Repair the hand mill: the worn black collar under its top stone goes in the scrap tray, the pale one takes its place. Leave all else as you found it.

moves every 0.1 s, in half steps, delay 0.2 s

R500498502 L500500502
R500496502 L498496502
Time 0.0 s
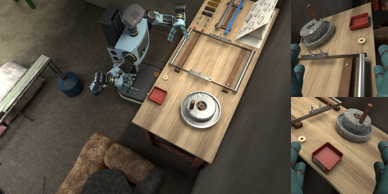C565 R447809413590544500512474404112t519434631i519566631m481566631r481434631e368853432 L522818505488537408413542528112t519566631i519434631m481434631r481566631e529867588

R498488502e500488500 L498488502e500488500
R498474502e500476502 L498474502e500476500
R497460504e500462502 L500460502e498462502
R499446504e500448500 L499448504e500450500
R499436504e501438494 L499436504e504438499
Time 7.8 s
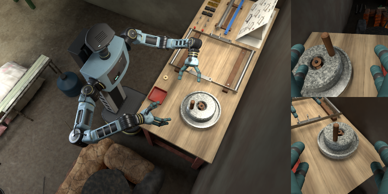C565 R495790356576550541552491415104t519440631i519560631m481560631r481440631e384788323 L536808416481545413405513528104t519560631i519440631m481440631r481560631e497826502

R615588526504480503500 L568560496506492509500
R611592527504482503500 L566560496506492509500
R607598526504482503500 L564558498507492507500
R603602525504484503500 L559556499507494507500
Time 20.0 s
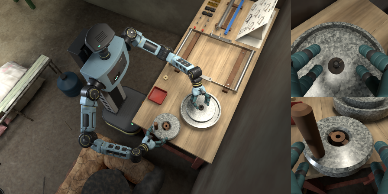C565 R480848340557550566576500435104t519440631i519560631m481560631r481441631e377816329 L554839384521573435405499468056t519536631i519464631m481464631r481535631e496821476

L500540500
L498526502
hold
hold
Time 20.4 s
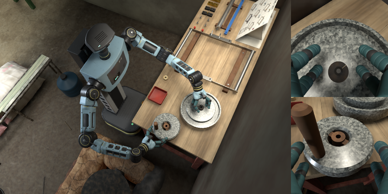C565 R480848340557550566576500435104t519440631i519560631m481560631r481441631e377816329 L555846382522573436406500467056t519536631i519464631m481464631r481535631e495823475

hold
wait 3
R501498504 L501498504
hold
hold
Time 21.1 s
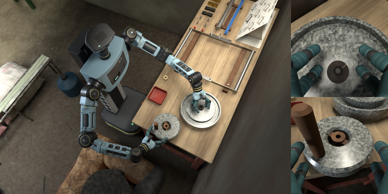C565 R481848340557550566576500435104t519440631i519560631m481560631r481441631e377816329 L555847382522573436406500467056t519536631i519464631m481464631r481535631e495823475

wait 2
L497502504t500488500i500512500m500512500r500488500
L497504504
L497504504t500488500i500512500m500512500r500488500
Lt500489500i500512500m500512500r500488500
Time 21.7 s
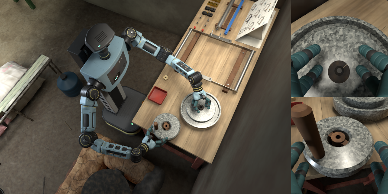C565 R481848340557550566576500435104t519440631i519560631m481560631r481441631e377816329 L555847383522573436406500467046t519531631i519468631m481468631r481531631e495823476

L499490504t500497499i500505499m500505499r500495499
L499478504t500496498i500507497m500509497r500491497
L500456502t500495497i500510496m500515495r500486495
L497438504
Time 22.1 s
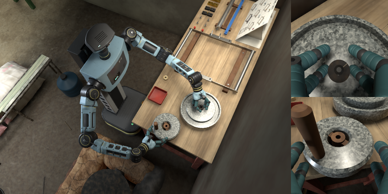C565 R481848340557550566576500435104t519440631i519560631m481560631r481441631e377816329 L555847383523573436406500467024t519520631i519480631m481476632r481523632e495823476

L497432504t500496499
L497436504
L500456502e505482487
hold
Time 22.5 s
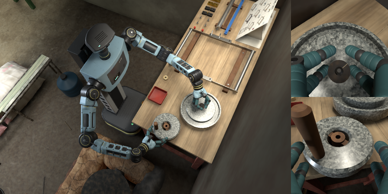C565 R481848340557550566576500435104t519440631i519560631m481560631r481441631e377816329 L555838383523573436406500467010t519515628i519488627m481477631r481523631e497819476

hold
hold
hold
hold
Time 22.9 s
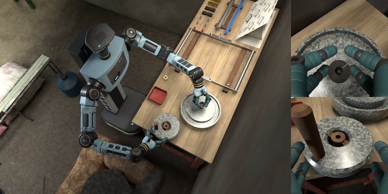C565 R481848340557550566576500435104t519440631i519560631m481560631r481441631e377816329 L555834383522573436406500467009t519515628i519489627m481477631r481523631e497818474

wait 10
L497498504
hold
hold
hold
hold
hold
L482494511502500500500
L460490519502502500500
L431492532502506500500
L409498542502510500500
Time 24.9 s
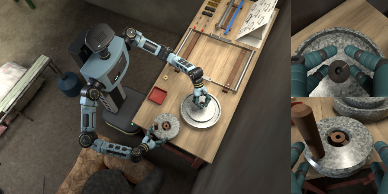C565 R481848340557550566576500435104t519440631i519560631m481560631r481441631e377816329 L554834383522574436406500467009t519515628i519489627m481477631r481523631e497820476

L391508549504514501500e481556559
L378518553504518503500e474556560
L374524554506520503500e472554562
L372528555506520503500e470548564
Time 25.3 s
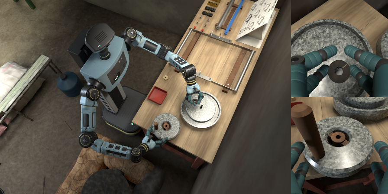C565 R481848340557549566576500435104t519440631i519560631m481560631r481441631e377816329 L539834390519574436404501472009t519515628i519489627m481477631r481523631e494829486

L371534557507520503500e468544563
L371536557507520503500e466538563
L374540556507522503500e464534562
L374542554506522503500e462532562
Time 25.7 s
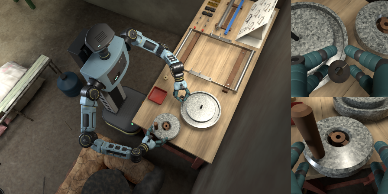C565 R481848340557549566576500435104t519440631i519560631m481560631r481441631e377816329 L518839399512576437402501482009t519515628i519489627m481477631r481523631e489836497

L376548552506520503500e458530563
L381550551506518503500e456526563
L394552547506516501500e457520557
L411550540504512501500
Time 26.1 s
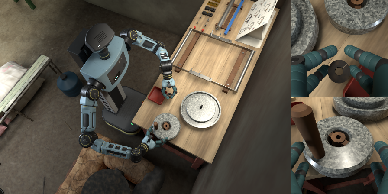C565 R481848340557549566576500435104t519440631i519560631m481560631r481441631e377816329 L498846407505578438400501493009t519515628i519489627m481477631r481523631e482842508

L438552527
L463550515502506502500
L482550509
L493546505
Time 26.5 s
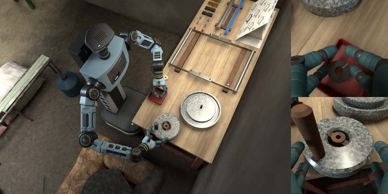C565 R481848340557550566576500435104t519440631i519560631m481560631r481441631e377816329 L484855413501580440400501499009t519515628i519489627m481477631r481523631e476844516

L497532504
hold
hold
hold
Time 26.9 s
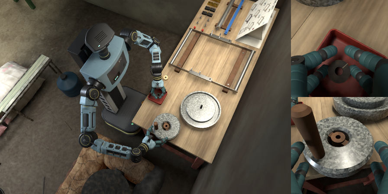C565 R481848340557550566576500435104t519440631i519560631m481560631r481441631e377816329 L483861414499580440400500501009t519515628i519489627m481477631r481523631e474844518

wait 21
Lt500501500i500499500m500513496r500487496
L500496502t500504501i500495501m500508497r500492497
L500486502t500510502i500487503m500500499r500501499
L499472504t500513503i500483504m500495500r500506500
L500458510500502500500m500494500r500506500
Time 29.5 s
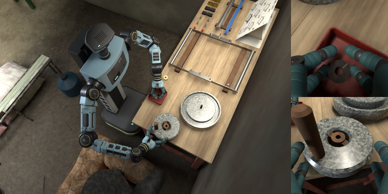C565 R481848340557550566576500435104t519440631i519560631m481560631r481441631e377816329 L483862414499580440400500501013t519517629i519487627m481476631r481523631e474844518

L505448519500504500500t500506501m500494501r500506501e516490501
L513446539498506500500m500497500r500503500e512482521
L521452561498508500500m500499500r500501500
L531466585498512500500
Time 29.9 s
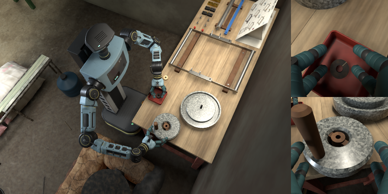C565 R481848340557550566576500435104t519440631i519560631m481560631r481441631e377816329 L483855416499580440400500502040t519528631i519472631m481471631r481529631e477842518

L539480605498514500500e482444608
L543496618496514501500e463432621
L544506622496516501500e451426619
L541516616498514500500e447432600
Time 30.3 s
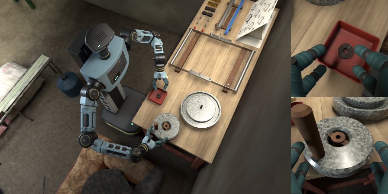C565 R481848340557549566576500435104t519440631i519560631m481560631r481441631e377816329 L489849429495579439400500508041t519529631i519472631m481471631r481529631e475834534

L538522603498512500500
L530524581
L522524559500506500500
L511518537
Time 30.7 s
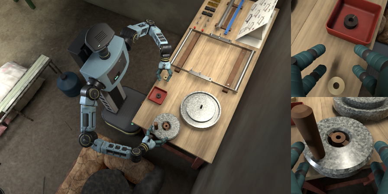C565 R481848340557549566576500435104t519440631i519560631m481560631r481441631e377816329 L495852447490578438401500516041t519529631i519471631m481471631r481529631e466825549

hold
hold
hold
hold
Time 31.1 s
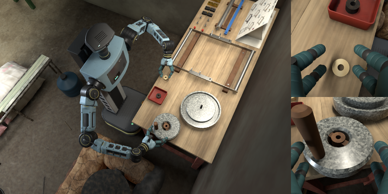C565 R481848340557550566576500435104t519440631i519560631m481560631r481441631e377816329 L498855453488578438402500518041t519529631i519471631m481471631r481529631e463824550

hold
hold
L498500500
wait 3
L496506497t500506500i500493500m500494500r500506500
L495514495t500507500m500493500r500507500
L493522495i500493500
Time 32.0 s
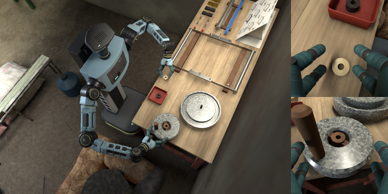C565 R481848340557550566576500435104t519440631i519560631m481560631r481441631e377816329 L498855453488578438402500518041t519529631i519471631m481471631r481530631e463824550

L493528495498500498500
L493532497
L494532497
L496526499
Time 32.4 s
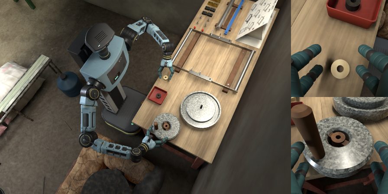C565 R481848340557550566576500435104t519440631i519560631m481560631r481441631e377816329 L497859452489578438402500518055t519536631i519464631m481464631r481536631e462825550

L498520500
hold
hold
hold
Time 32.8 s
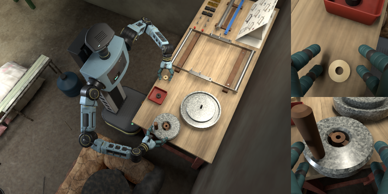C565 R481848340557550566576500435104t519440631i519560631m481560631r481441631e377816329 L496863451489578438402501518056t519536631i519464631m481464631r481536631e461826550

hold
L498502502t500488500i500512500m500512500r500488500
hold
L497504504t500488500i500512500m500512500r500488500
L497500504t500489500i500512500m500512500r500488500
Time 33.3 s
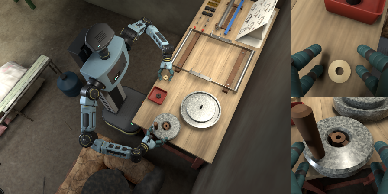C565 R481848340557550566576500435104t519440631i519560631m481560631r481441631e377816329 L496863451489578438402501518041t519528631i519471631m481471631r481529631e461826550

L500490502502500500500t500495500i500506500m500505500
L500476502t500495500i500506500m500499500r500500499
L500458500t500498499i500503499m500505499r500496499
L498448502t500495498i500507497m500511497r500491497
